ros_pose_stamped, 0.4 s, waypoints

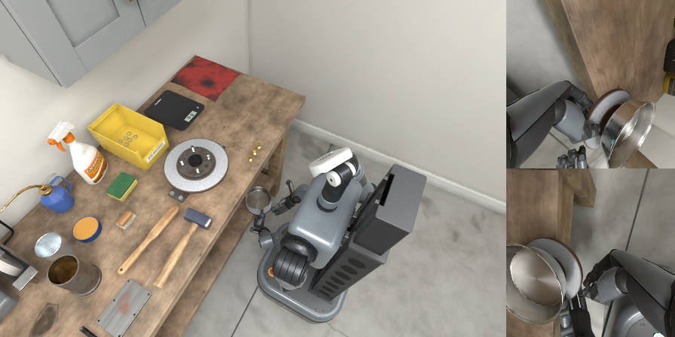R 301 -197 263, 54 78 -33, -3 -37 -93, 0, tips 17 39 124, 24 55 125, 6 52 125, -13 53 121. L 359 -142 251, 35 -94 0, -34 -13 93, 20, tips 17 -29 123, 25 -65 125, 6 -65 125, -14 -65 121. Camera 55 490 1827, 26 -47 -84, -87 -49 0
right_pose: {position: {x: 0.3006, y: -0.1966, z: 0.2626}, orientation: {x: -0.796, y: 0.170, z: -0.221, w: 0.537}}
right_gripper: {position: 0.0000}
right_thumb: {thumb_x: 0.0171, thumb_y: 0.0390, thumb_z: 0.1238}
right_index: {index_x: 0.0242, index_y: 0.0546, index_z: 0.1250}
right_middle: {middle_x: 0.0056, middle_y: 0.0525, middle_z: 0.1247}
right_ring: {ring_x: -0.0131, ring_y: 0.0531, ring_z: 0.1209}
left_pose: {position: {x: 0.3586, y: -0.1424, z: 0.2507}, orientation: {x: 0.708, y: -0.007, z: 0.252, w: 0.660}}
left_gripper: {position: 0.0200}
left_thumb: {thumb_x: 0.0168, thumb_y: -0.0286, thumb_z: 0.1234}
left_index: {index_x: 0.0252, index_y: -0.0653, index_z: 0.1249}
left_middle: {middle_x: 0.0056, middle_y: -0.0648, middle_z: 0.1250}
left_ring: {ring_x: -0.0142, ring_y: -0.0652, ring_z: 0.1213}

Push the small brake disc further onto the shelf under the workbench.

right_pose: {position: {x: 0.3223, y: -0.1928, z: 0.2625}, orientation: {x: -0.798, y: 0.173, z: -0.220, w: 0.534}}
right_thumb: {thumb_x: 0.0169, thumb_y: 0.0454, thumb_z: 0.1218}
right_index: {index_x: 0.0241, index_y: 0.0497, index_z: 0.1232}
right_middle: {middle_x: 0.0056, middle_y: 0.0497, middle_z: 0.1236}
right_ring: {ring_x: -0.0133, ring_y: 0.0510, ring_z: 0.1209}
left_pose: {position: {x: 0.3464, y: -0.1176, z: 0.2512}, orientation: {x: 0.708, y: -0.007, z: 0.252, w: 0.660}}
left_gripper: {position: 0.0198}
left_thumb: {thumb_x: 0.0169, thumb_y: -0.0282, thumb_z: 0.1234}
left_index: {index_x: 0.0254, index_y: -0.0652, index_z: 0.1249}
left_ring: {ring_x: -0.0144, ring_y: -0.0652, ring_z: 0.1212}
